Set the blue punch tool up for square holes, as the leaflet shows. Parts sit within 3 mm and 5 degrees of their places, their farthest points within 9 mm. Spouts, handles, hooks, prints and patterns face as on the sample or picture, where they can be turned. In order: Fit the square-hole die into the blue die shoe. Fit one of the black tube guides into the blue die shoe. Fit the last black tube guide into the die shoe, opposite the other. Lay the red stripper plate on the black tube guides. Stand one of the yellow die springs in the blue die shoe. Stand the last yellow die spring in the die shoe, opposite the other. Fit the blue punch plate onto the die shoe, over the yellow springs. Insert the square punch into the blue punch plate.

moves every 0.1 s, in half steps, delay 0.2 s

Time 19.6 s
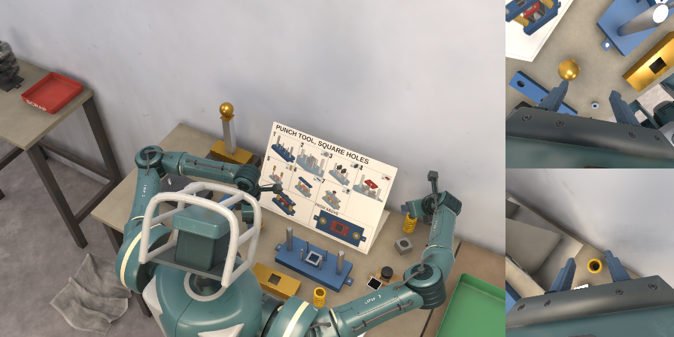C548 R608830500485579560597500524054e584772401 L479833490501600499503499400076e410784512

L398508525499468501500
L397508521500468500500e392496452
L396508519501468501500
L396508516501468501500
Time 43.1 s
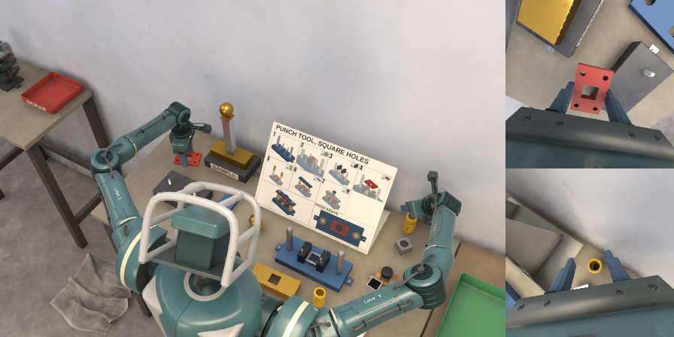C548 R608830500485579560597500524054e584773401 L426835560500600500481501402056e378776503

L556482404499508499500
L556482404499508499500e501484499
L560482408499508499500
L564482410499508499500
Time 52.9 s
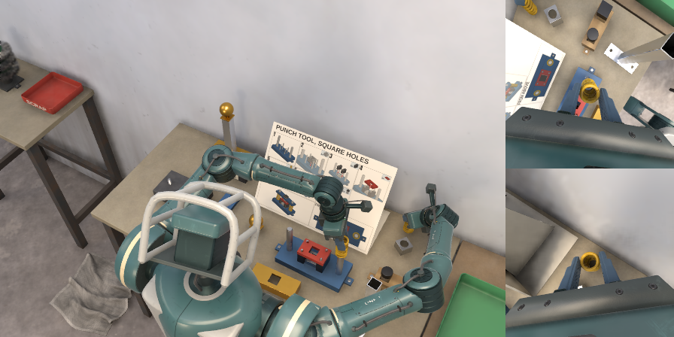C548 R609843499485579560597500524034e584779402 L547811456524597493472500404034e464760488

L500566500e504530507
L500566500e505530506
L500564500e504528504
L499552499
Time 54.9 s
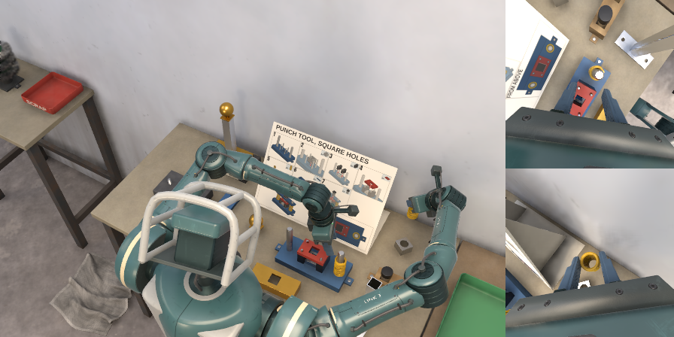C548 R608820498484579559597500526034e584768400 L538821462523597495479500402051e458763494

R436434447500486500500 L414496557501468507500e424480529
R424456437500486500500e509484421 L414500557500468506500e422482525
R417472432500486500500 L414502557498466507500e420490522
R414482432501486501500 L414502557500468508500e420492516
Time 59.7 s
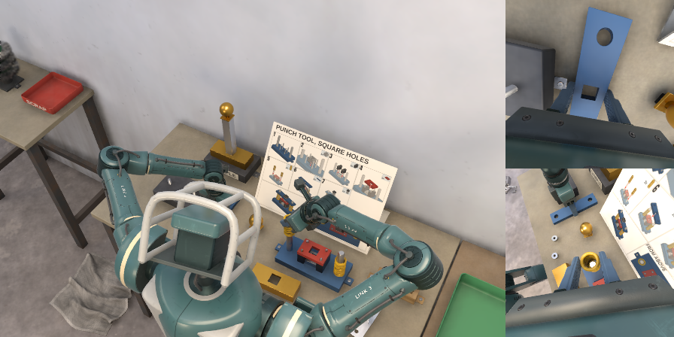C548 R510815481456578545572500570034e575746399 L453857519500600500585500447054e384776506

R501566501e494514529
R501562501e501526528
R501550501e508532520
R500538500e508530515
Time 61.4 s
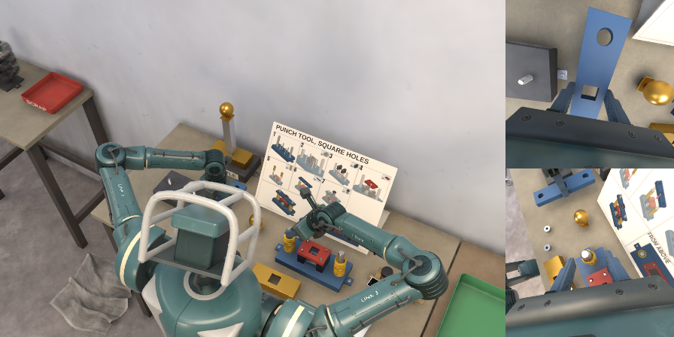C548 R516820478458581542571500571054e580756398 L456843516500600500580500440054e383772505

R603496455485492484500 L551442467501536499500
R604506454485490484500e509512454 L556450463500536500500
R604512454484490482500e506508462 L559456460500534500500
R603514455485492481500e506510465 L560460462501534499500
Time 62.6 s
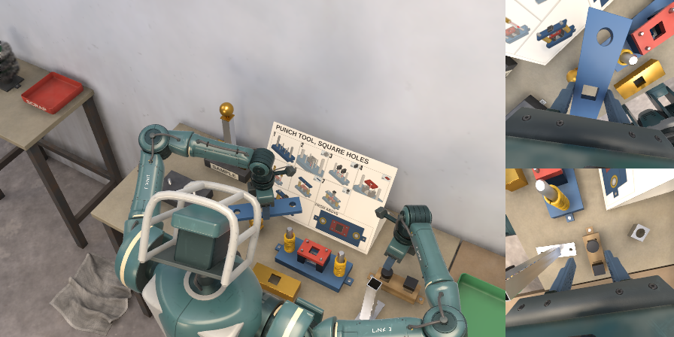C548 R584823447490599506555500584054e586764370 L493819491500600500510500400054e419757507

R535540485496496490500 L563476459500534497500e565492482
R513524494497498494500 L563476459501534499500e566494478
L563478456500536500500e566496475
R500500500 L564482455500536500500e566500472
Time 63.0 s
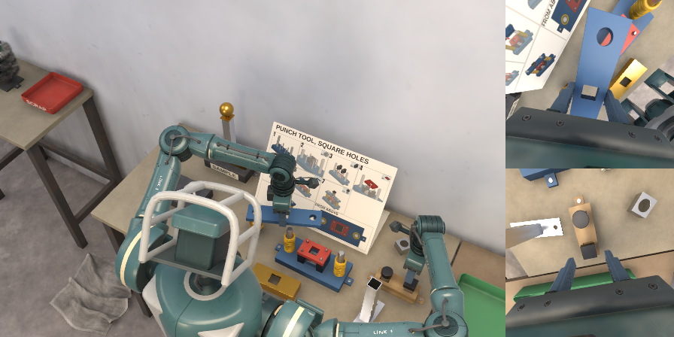C548 R596831442499600500552500585054e587768368 L506815483501600500485500401054e434756504

L563490456500534497500e565504471
L560508459499528499500e561510472
Re501506499 L551524464500522500500e555518474
L532534479501512499500e535518485
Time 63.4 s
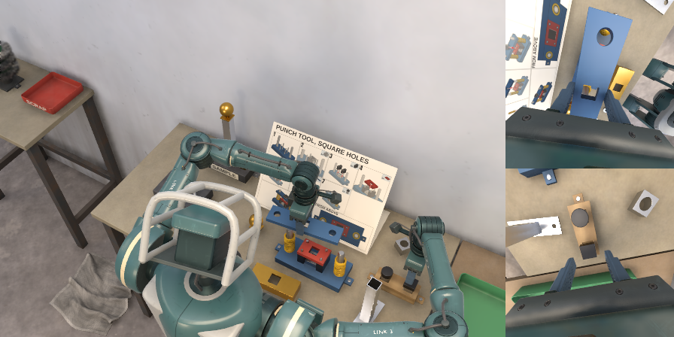C548 R596832442500600500552500586054e587768369 L520813473501600500458500409054e449757498

L513534491501506499500e516518496
L501518499500502500500e506510500
L500502500e500502500
Le500498500
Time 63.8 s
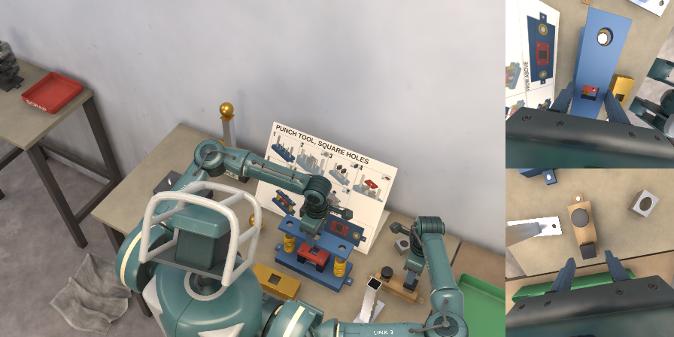C548 R596832442500600500552500586054e587769369 L528821467501600500448500415054e457761494

L499492499
R499502499
R500516497 L499496499
R502530493500502500500 L499502499
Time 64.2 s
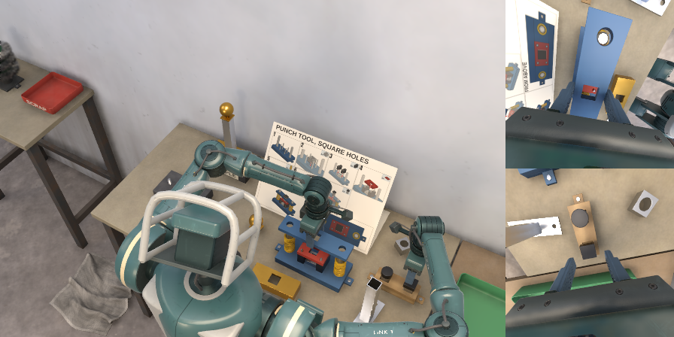C548 R596832442500600500552500586054e587768369 L528822467501600500448500415054e458762494

R503544492 L500506500
R502548493 L500510500
R500540497e504524502 L499522501
R500526500501500499460 L497532500
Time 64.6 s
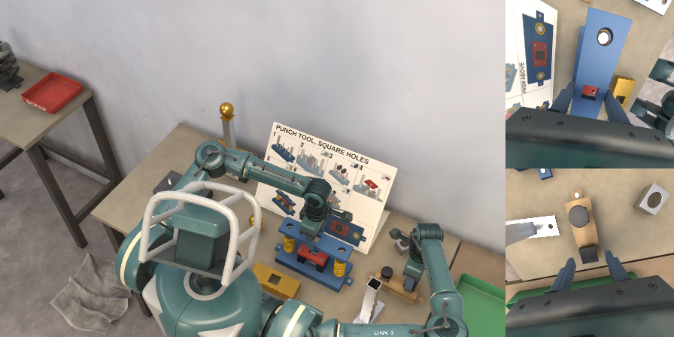C548 R597838441500600500552500585054e588771368 L528824467501600499448500414054e458763495

R500516500500502500460 L500532500e504514502
R499506499500500500460 L500520500e501508501
R499500499500500500460 L500506500e500502500
R500500500500500500466 Le500500500
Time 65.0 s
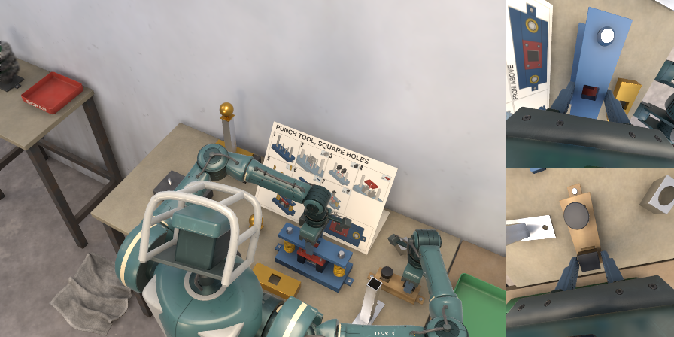C548 R597845441500600500553500585042e588774368 L528831467501600499448500414054e459766495

L500494500
hold
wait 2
L500502500501500499511
hold
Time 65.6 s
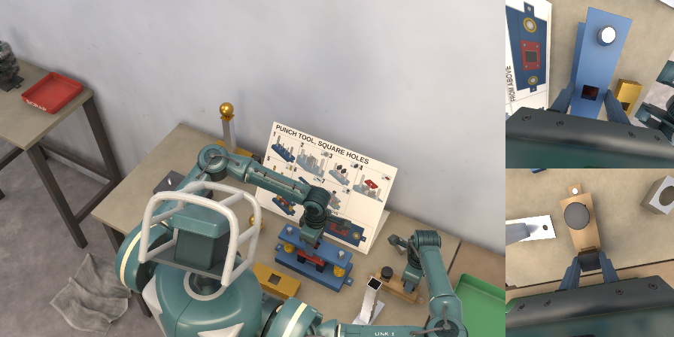C548 R597845441500600500553500585034e588774368 L528833467501600499448500414054e459767495

hold
hold
R500488500 L497490500
R500468500 L497472500e494480497
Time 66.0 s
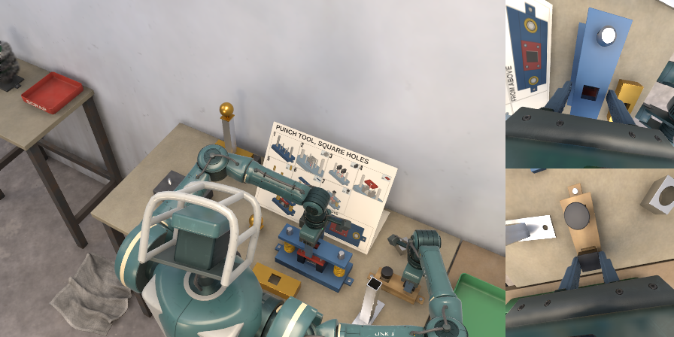C548 R597845441500600500553500585034e588774368 L528833467501600500448501414065e459767496

R499442501 L485464508e483478505
R496418501 L465468521e462480518
R480408508 L443478536499500501500e443484530
R460410515 L427488545e426490538
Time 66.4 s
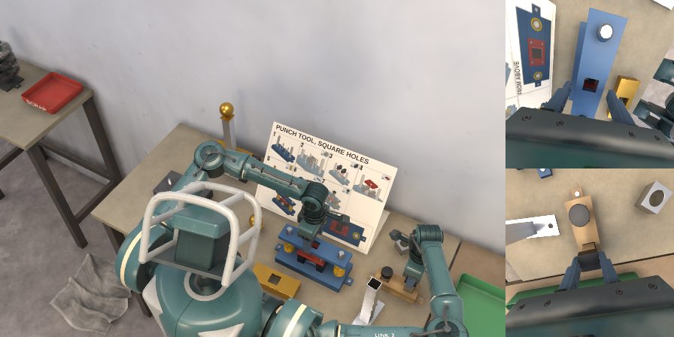C548 R597837441500600500553500585034e588773368 L526827469501600500448501415065e457764496

R439422523 L420494549e418494537
R425436530499500499500 L417498548e415498531
R415450534 L417498548e411500527
R409460534 L417498548e411502521
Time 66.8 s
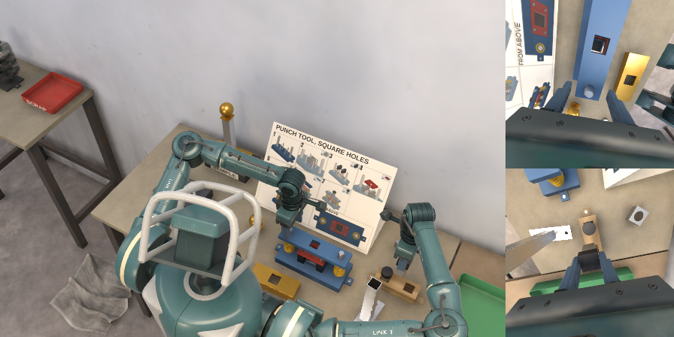C548 R587818445500600500553500585034e587766369 L510824479501600500448500415065e441761503

R408468535 L420496549e413500514
R406476537 L421496547500500503500e415506510
R405480538 L432498541e429508505
R403480536 L449500530501500501500
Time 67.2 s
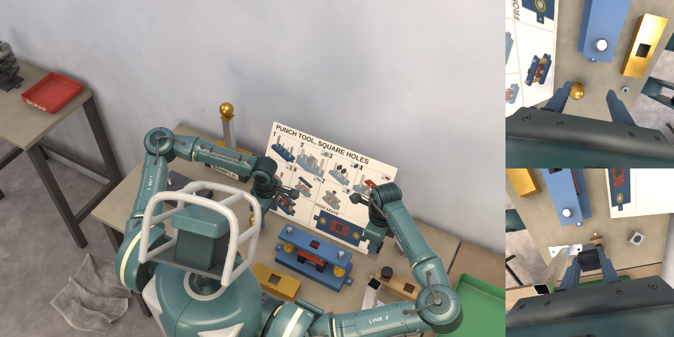C548 R569811452500600499553500585034e584759380 L494824488501600500448500415065e421762509

R403482536500500500500 L469500517
R406490537 L487500506
R411506535e463476566
R418526532500500500500
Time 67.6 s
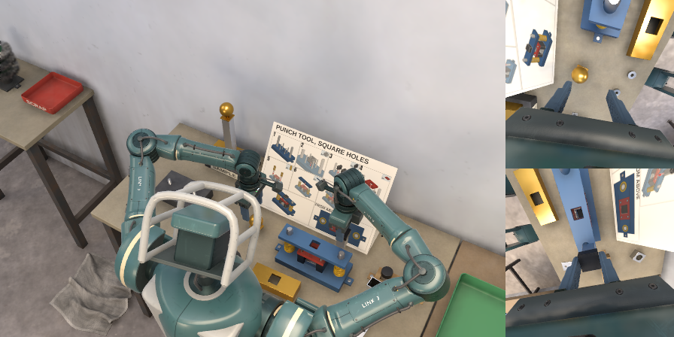C548 R545807462500600499553500585034e579751394 L482824495501600500448500415065e409763509

R439538523
R470542514 L503498500
R491532505
R500516500
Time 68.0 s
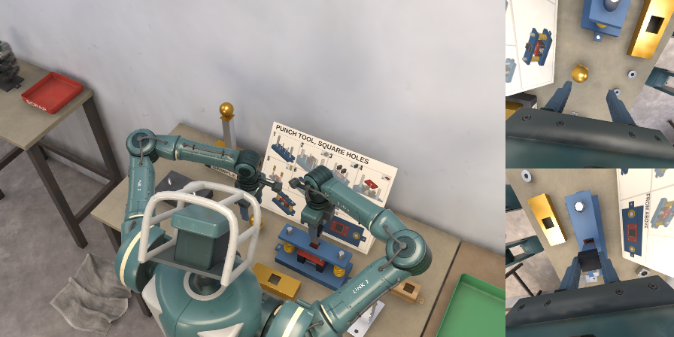C548 R529813468501600499553500585034e572749408 L482824496500600500448500415065e408763509

hold
hold
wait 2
R501496499
R503498497
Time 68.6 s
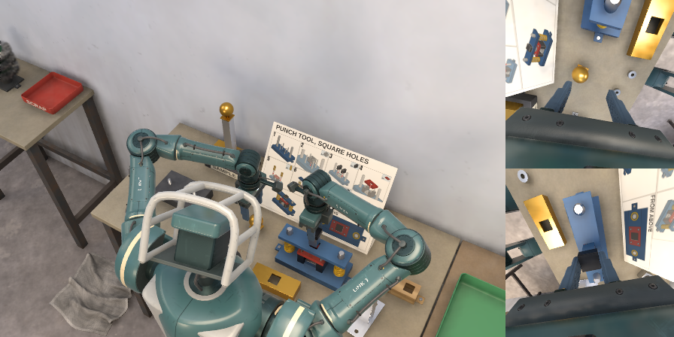C548 R529817469500600499553501585034e572751410 L482824496500600500448500415065e408763509

R501500499
R500502500
R500510500501500499500
R499518499
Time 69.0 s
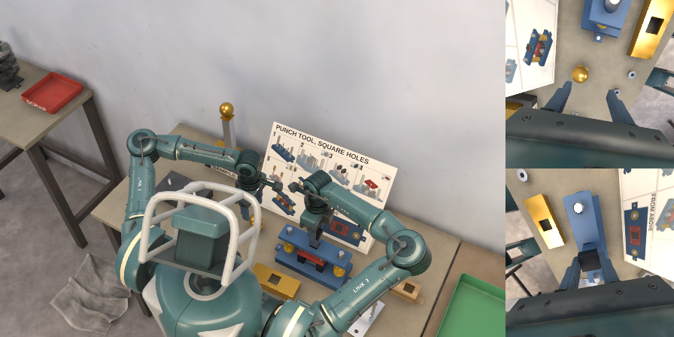C548 R529817468500600499553500585034e573751409 L482824496500600500448500415065e409763509

R500534500
R500546500
R500544500
R500532500
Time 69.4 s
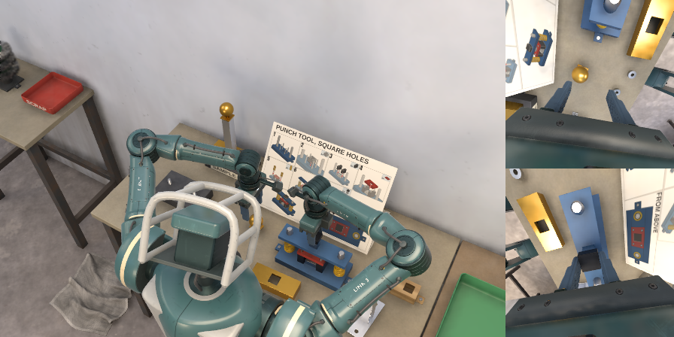C548 R529823468501600500553500585034e573753410 L482824495500600500448500415065e409763509

R500516500
hold
hold
R500500500500500500514
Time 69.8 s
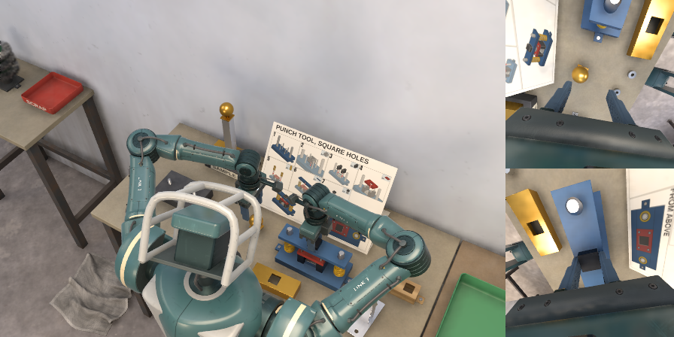C548 R529829468501600500553500585034e574756412 L482824496500600500448500415065e409763509

hold
hold
hold
R500496500
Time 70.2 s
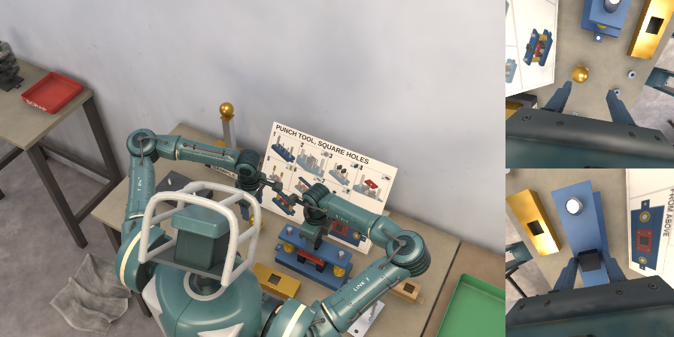C548 R529829468501600500553500585047e574756412 L482824496500600500448500415065e408763509

R500476500e496484493
R500450500e495472486
R499426499
R499414499
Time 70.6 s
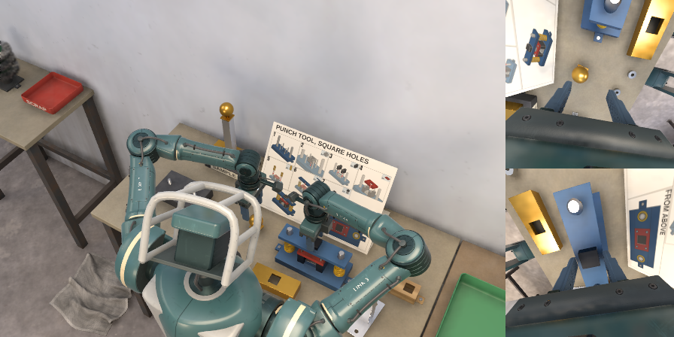C548 R529826468501600500553500585048e573755411 L482824496500600500448500415065e408763509

R500426500
R500446500
R500472500
hold
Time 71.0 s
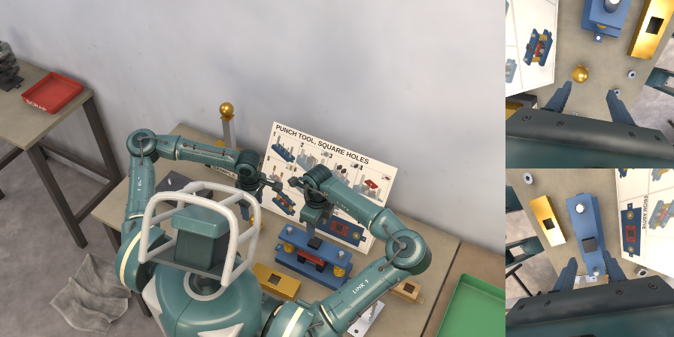C548 R529809468501600500553499585048e572748408 L482824495500600500448500415065e409763509

hold
hold
hold
hold
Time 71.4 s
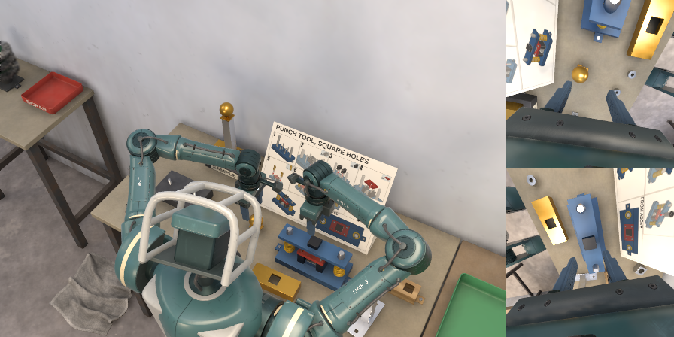C548 R529807468501600500553500585048e571747408 L482824496500600500448500415065e409763509

hold
hold
hold
hold
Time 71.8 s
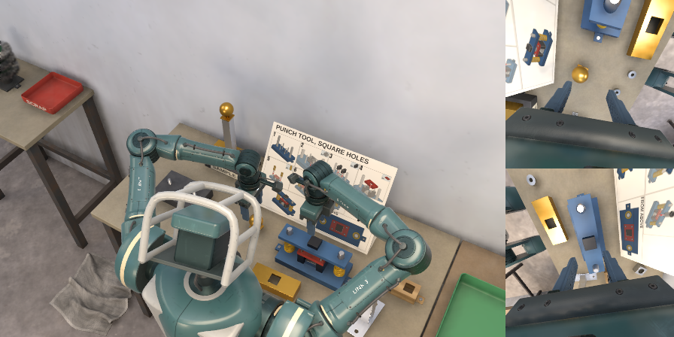C548 R529807468501600500553500585048e571747408 L482824496500600500448500415065e409763509

done
